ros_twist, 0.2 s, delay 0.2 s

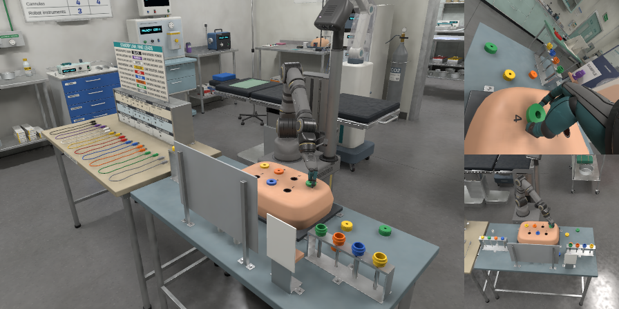R 310 322 129, 0 0 -100, 71 71 0, 22, tips 13 14 104, 13 60 105, 6 37 53. Base. Camera 1273 981 757, -60 -69 -40, -74 67 -4

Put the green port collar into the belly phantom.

twist: {linear: {x: 0.001, y: -0.001, z: 0.018}, angular: {x: 0.00, y: 0.00, z: 0.00}}
gripper: {position: 0.007}
thumb: {thumb_x: 0.000, thumb_y: 0.000, thumb_z: 0.000}
index: {index_x: 0.000, index_y: 0.000, index_z: 0.000}
middle: {middle_x: 0.000, middle_y: 0.005, middle_z: -0.008}
cmd_vel: {linear: {x: 0.000, y: 0.000}, angular: {z: 0.00}}
